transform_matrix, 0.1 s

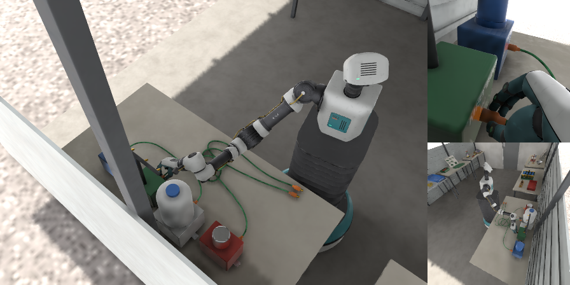R 582 -629 57, 43 -24 -87, -23 -96 15, 11, tips 16 35 124, 24 62 125, 7 61 125, -10 43 56, -22 42 51. Base. Camera 1235 59 1608, -50 -30 -81, -50 87 -2
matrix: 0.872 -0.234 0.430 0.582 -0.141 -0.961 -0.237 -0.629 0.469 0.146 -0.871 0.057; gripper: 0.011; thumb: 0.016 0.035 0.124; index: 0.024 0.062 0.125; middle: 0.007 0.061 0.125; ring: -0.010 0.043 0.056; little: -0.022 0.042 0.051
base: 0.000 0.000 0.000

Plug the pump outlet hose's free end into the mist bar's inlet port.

matrix: 0.874 -0.234 0.427 0.580 -0.143 -0.962 -0.234 -0.628 0.465 0.144 -0.874 0.058; gripper: 0.000; thumb: 0.016 0.035 0.123; index: 0.024 0.061 0.125; middle: 0.008 0.061 0.125; little: -0.021 0.041 0.051
